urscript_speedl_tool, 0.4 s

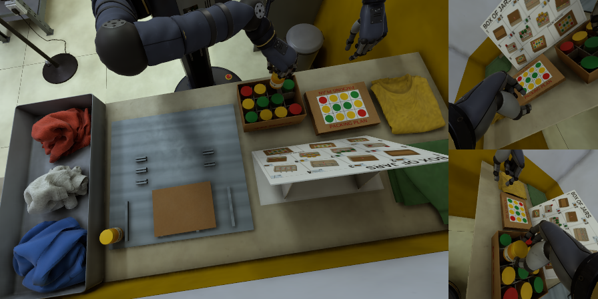R 150 582 427, 4 100 -1, 92 -4 -40, 24, tips 15 19 124, 15 71 125, 7 45 63, -10 43 56, -22 42 51. L 383 580 495, 0 100 0, -16 0 99, 13, tips 15 -27 124, 15 -66 125, 7 -44 74, -10 -40 66, -22 -39 59. Base. Camera 733, -5 96 28, 100 6 0

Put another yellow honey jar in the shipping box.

speedl(in_tool([0.000, -0.014, 0.095, 0.03, -0.02, -0.02]), a=5) # right
rq_move(232) # right
set_thumb([0.000, 0.000, 0.000]) # right
set_index([0.000, 0.000, 0.000]) # right
set_middle([0.000, 0.000, 0.000]) # right
set_ring([0.000, 0.000, 0.000]) # right
set_little([0.000, 0.000, 0.000]) # right
speedl(in_tool([0.000, 0.000, 0.000, 0.00, 0.00, 0.00]), a=5) # left
rq_move(221) # left
set_thumb([0.000, 0.000, 0.000]) # left
set_index([0.000, 0.000, 0.000]) # left
set_middle([0.000, 0.000, 0.000]) # left
set_ring([0.000, 0.000, 0.000]) # left
set_little([0.000, 0.000, 0.000]) # left
set_base([0.000, 0.000, 0.000])
